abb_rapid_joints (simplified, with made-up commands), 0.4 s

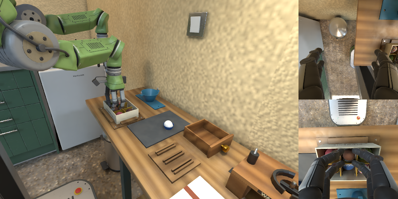R joints -32 -19 48 60 38 -112 -21, 378 -3 51, -5 0 -100, 0 100 0, 18, tips 18 -17 147, 18 18 146, -18 17 147, -18 -18 147. L joints 13 -30 77 53 137 124 -145, 445 277 157, 0 -1 -100, 0 -100 1, 126, tips 18 74 147, 18 -74 147, -18 -74 147, -18 74 147. Torso joints 843. Base. Camera 161 -583 388, 51 73 -45, 83 -56 3
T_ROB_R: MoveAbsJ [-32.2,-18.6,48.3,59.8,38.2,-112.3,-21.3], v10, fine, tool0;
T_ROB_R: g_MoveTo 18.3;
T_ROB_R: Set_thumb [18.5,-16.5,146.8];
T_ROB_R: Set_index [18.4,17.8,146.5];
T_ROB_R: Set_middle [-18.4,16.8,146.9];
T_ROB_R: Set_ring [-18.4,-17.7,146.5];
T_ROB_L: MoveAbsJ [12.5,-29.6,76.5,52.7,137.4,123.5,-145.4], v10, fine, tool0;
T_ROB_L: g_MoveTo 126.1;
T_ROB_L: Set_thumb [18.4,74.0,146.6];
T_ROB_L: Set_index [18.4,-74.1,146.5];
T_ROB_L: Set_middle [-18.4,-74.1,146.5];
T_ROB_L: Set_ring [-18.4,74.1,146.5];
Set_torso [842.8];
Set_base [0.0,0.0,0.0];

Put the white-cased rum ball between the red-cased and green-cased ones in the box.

T_ROB_R: MoveAbsJ [-32.3,-18.7,48.2,59.8,38.1,-112.2,-21.3], v10, fine, tool0;
T_ROB_R: g_MoveTo 4.8;
T_ROB_R: Set_thumb [18.5,-9.4,144.8];
T_ROB_R: Set_index [18.4,9.9,144.5];
T_ROB_R: Set_middle [-18.4,7.8,143.9];
T_ROB_R: Set_ring [-18.4,-9.8,144.6];
Set_base [0.1,0.0,0.0];
